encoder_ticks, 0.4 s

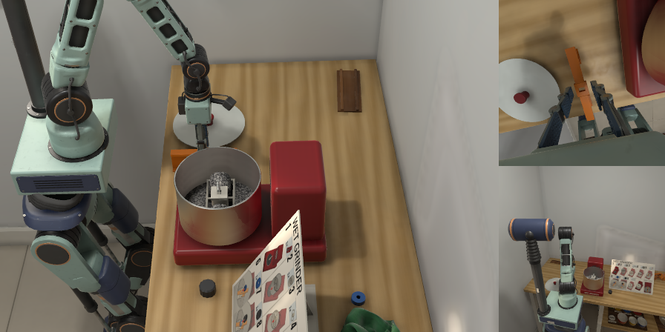R joints -17 15 -5 140 3 25 10, 330 70 78, 0 0 -100, 0 -100 0, 43. Torso joints 408. Base. Camera 476 -1382 1453, -1 71 -71, 100 -1 -3
1849,2223,1994,3635,2084,2334,2162,43,408,0,0,2048

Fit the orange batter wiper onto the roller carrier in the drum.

1849,2223,1995,3634,2084,2336,2162,0,408,0,0,2048
